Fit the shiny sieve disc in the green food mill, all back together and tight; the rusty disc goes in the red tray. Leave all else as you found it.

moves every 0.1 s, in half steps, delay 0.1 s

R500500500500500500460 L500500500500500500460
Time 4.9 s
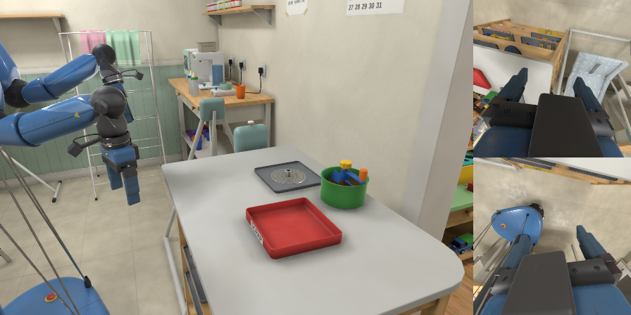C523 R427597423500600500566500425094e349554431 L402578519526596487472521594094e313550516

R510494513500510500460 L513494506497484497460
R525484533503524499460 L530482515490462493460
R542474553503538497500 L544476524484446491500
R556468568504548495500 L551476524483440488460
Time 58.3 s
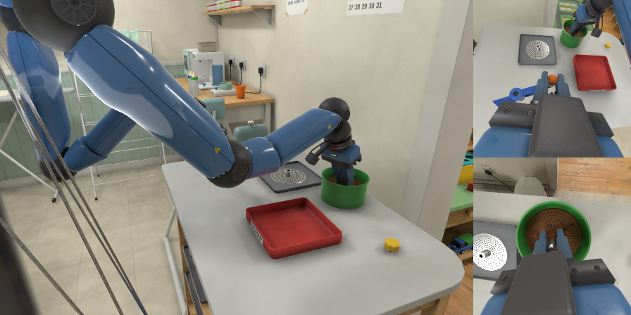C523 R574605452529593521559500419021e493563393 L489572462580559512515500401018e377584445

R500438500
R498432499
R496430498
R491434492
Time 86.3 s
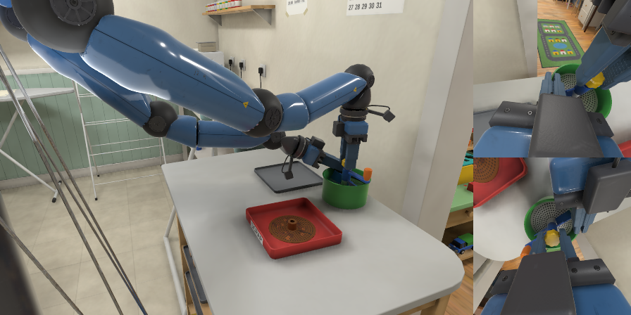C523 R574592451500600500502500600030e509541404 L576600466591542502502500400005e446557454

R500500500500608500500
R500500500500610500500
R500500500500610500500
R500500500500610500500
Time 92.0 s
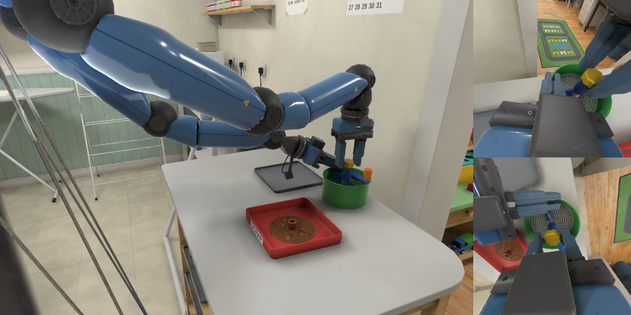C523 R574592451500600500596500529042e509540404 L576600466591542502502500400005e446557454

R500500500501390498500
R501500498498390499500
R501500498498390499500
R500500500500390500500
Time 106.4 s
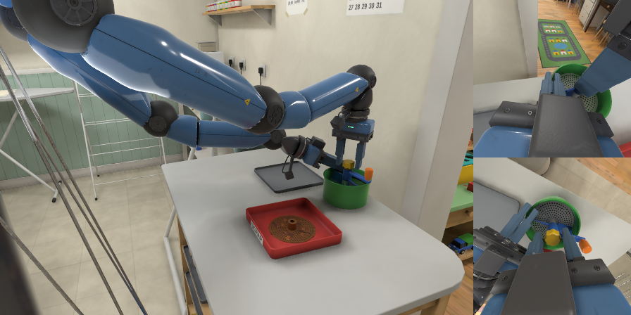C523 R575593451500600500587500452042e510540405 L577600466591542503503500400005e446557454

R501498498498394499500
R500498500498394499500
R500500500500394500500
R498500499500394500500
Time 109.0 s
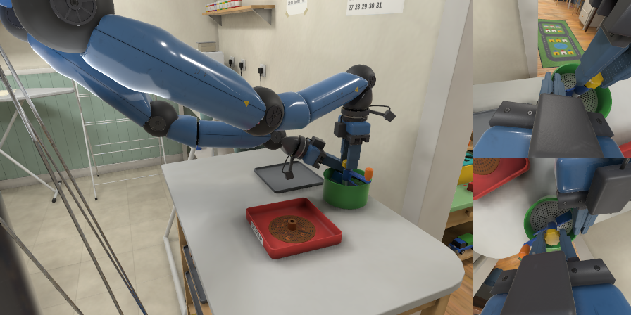C523 R575592451500600500499500600030e510540404 L577600466591542503503500400005e446557454

R500498500500606500500
R499498502500604500500
R499498502500604500500
R499498502502604501500
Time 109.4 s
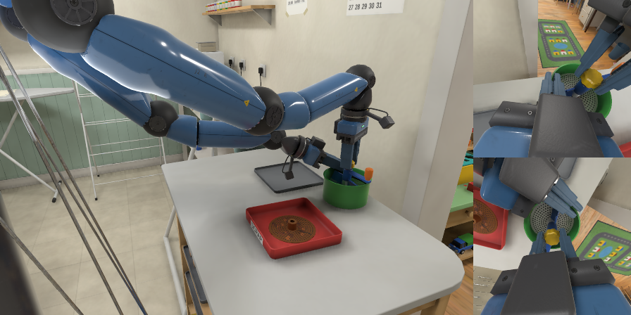C523 R575592451501600500571500571030e510540405 L577600466591542503503500400005e446557454

R500498500502604501500
R500498500500604500500
R500498500500606500500
R499498502502606501500
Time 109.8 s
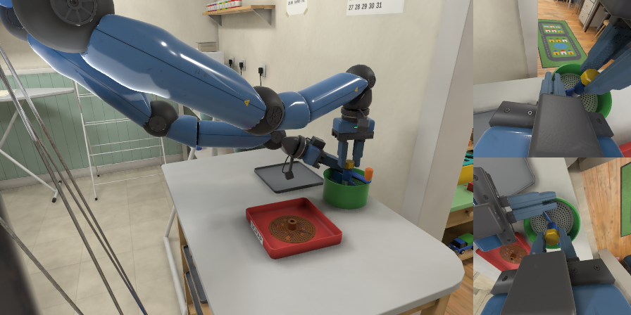C523 R575592451500600500600500499030e510540405 L577600466591542503503500400005e446557454

R500498500502604501500
R500498500500604500500
R499498502500606500500
R501498503500606500500
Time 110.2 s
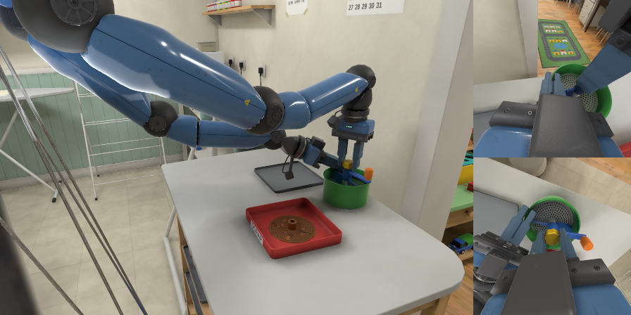C523 R575593451500600500569500428030e510540405 L577600466591542503503500400005e446557454

R502498501503604499500
R500500500503604499500
R500498500500604500500
R500498500500604500500
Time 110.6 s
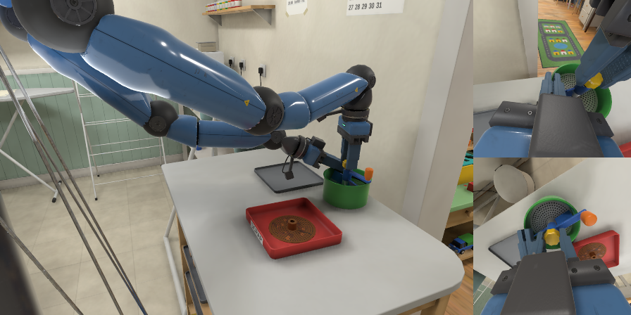C523 R575593451500600500497500400030e510540405 L577600466591542503503500400005e446557454

R500498500501604498500
R500498500500606500500
R500498500502606501500
R500498500501606498500
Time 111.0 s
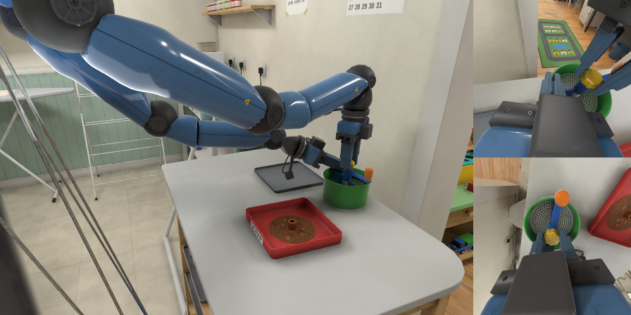C523 R575593451500600500426500433030e510540405 L577600466591542503503500400005e446557454

R500498500500604500500
R500498500500604500500
R500498500501606498500
R500498500501606498500
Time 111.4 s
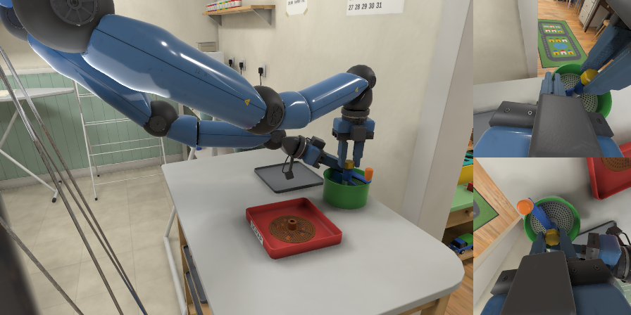C523 R575593451500600500400500505030e510540405 L577600466591542502503500400005e446557454

R500500500500582500500
R500500500500540500500
R500500500500514500500
hold
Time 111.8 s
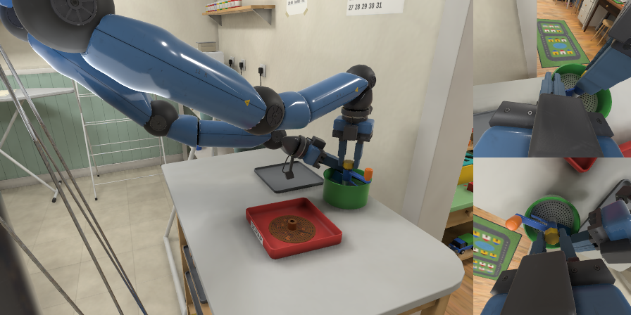C523 R575593451500600500413500549030e510540405 L577600466591542502502500400005e446557454

hold
R498500499500502500512 L497500501500498500515
hold
hold
hold
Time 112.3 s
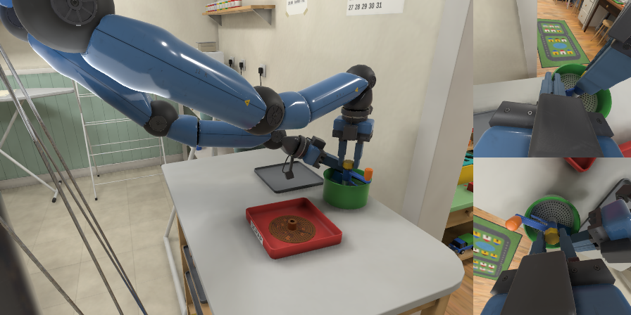C523 R575593451500600500413500549037e510540405 L577600466591542502502500400005e446557454

R500498500
hold
R500486500 L497490501
R500464500 L487474501
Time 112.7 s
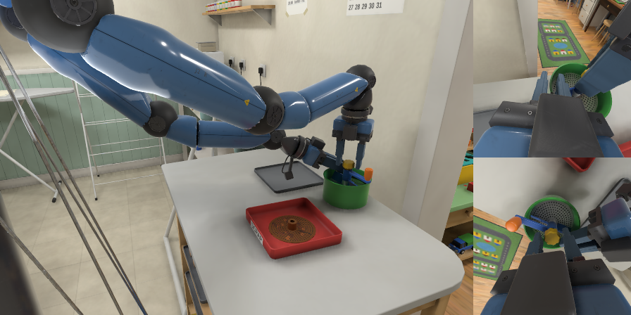C523 R575593451500600500413500550042e510540405 L576600466590542502503500400020e446557454

R499452487502496496500 L472462503501500503500
R500454465507488490500 L457454508500500509500
R500464445512482483500 L446450514500500515500
R501476433513478480500 L438450517499500522500
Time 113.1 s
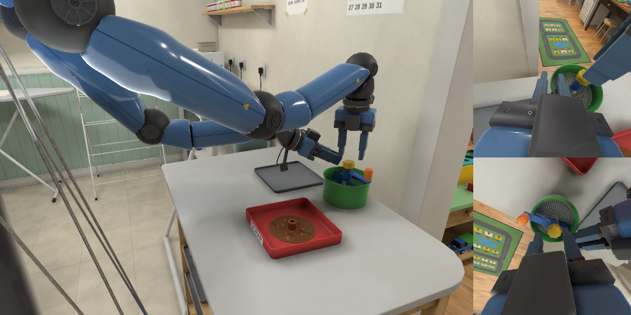C523 R575584448504600503412502547042e509544402 L571593467589545503503500400020e439563454

R501484426512478477500 L436452518499500523500
R501484426510478476500 L437454519499500523500
R500484435508478477500 L445460517499500522500
R499488443507480479500 L455468513499500517500
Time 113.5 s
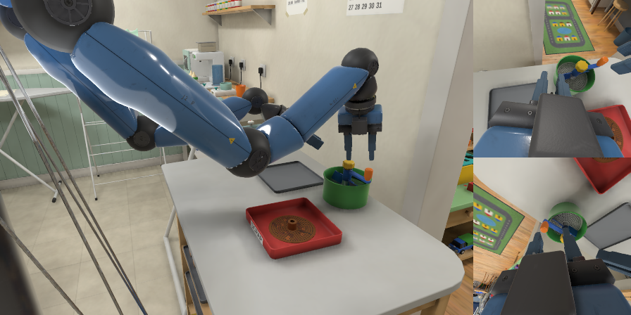C523 R575579431522596515406516530042e500561387 L555581471579561502503500400020e433568456

R500492461504488486500 L472480510500500511500
R501496483 L489492504
R501498498500498500500
hold
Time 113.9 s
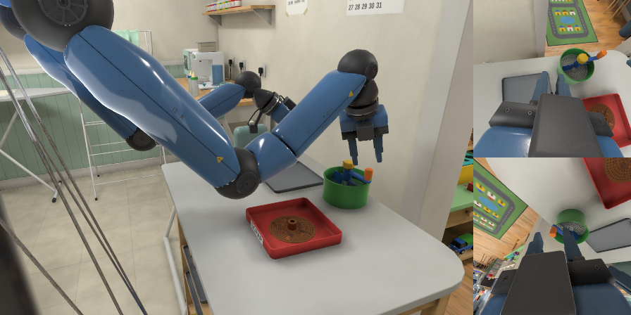C523 R575577424528594520406523524042e498564384 L550577473575566502503500400020e433568456

L500500500
hold
hold
hold
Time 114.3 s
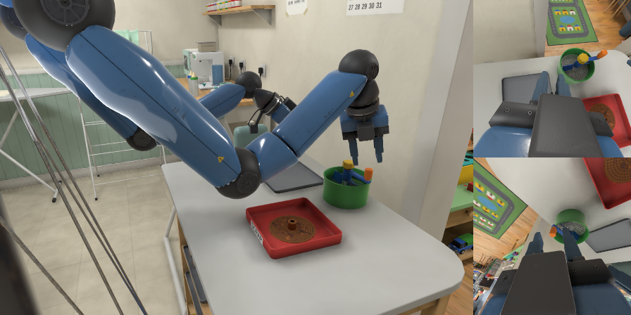C523 R576577424528594520405523523042e498564383 L550578473575566502503500400020e433568456

hold
hold
R500500500
hold
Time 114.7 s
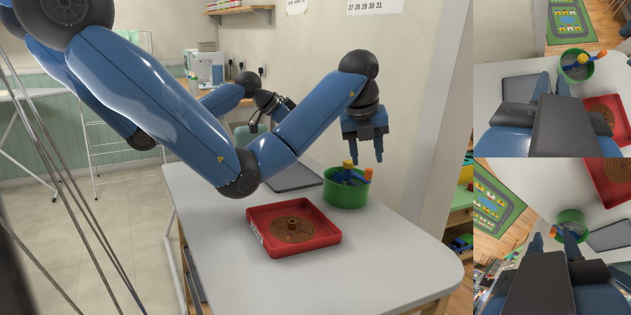C523 R575577424528594520405523523042e498564383 L550578473575566502503500400020e433568456

hold
hold
hold
hold
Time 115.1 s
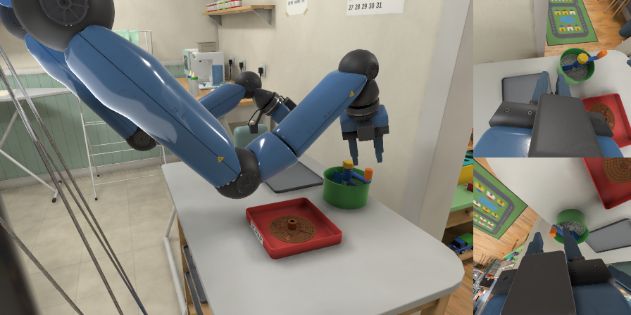C523 R575577424528594520406523523042e498564383 L550578473575566502503500400020e433568456

done
